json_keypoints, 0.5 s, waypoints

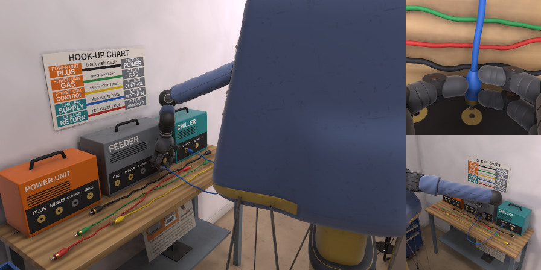R 676 -512 54, 15 -3 -99, 24 97 1, 11, tips 0 -18 159, 15 15 161, -15 17 160. Base. Camera -77 784 719, 36 -88 -31, -93 -38 -1
{"arm": {"points": [658.0, -509.2, 173.1, 671.9, -527.2, 54.3, 679.3, -497.4, 54.6], "thumb": [0.0, -17.6, 158.9], "index": [15.2, 14.6, 160.8], "middle": [-15.2, 16.7, 159.9]}, "base": [0.0, 0.0, 0.000]}

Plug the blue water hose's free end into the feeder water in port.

{"arm": {"points": [662.5, -508.7, 173.3, 679.1, -522.3, 54.8, 684.0, -502.9, 54.9], "thumb": [0.0, -4.3, 150.6], "index": [15.2, 3.1, 153.3], "middle": [-15.2, 5.2, 153.9]}}
